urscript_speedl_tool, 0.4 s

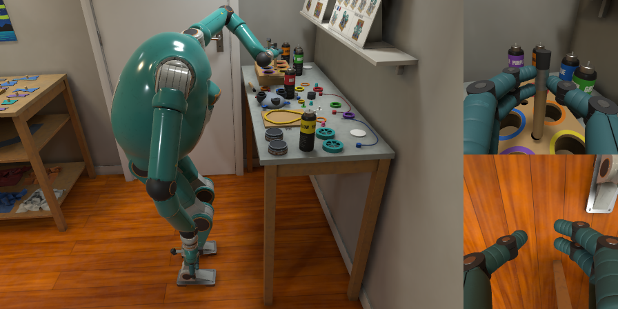R -206 1121 943, -1 100 -1, -3 1 100, 30, tips 0 -24 145, 12 23 147, -12 23 147. L 216 443 1843, 34 4 94, 94 -3 -34, 9, tips 0 14 144, 12 -12 146, -12 -12 146. Base. Camera 1435, -2 51 86, 100 4 0

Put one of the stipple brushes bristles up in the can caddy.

speedl(in_tool([0.000, 0.000, 0.000, 0.00, 0.00, 0.00]), a=5) # right
rq_move(196) # right
set_thumb([0.000, 0.000, 0.000]) # right
set_index([0.000, 0.000, 0.000]) # right
set_middle([0.000, 0.000, 0.000]) # right
speedl(in_tool([0.000, -0.016, 0.009, -0.02, 0.09, 0.05]), a=5) # left
rq_move(255) # left
set_thumb([0.000, 0.000, 0.000]) # left
set_index([0.000, 0.000, 0.000]) # left
set_middle([0.000, 0.000, 0.000]) # left
set_base([0.000, 0.000, 0.000])
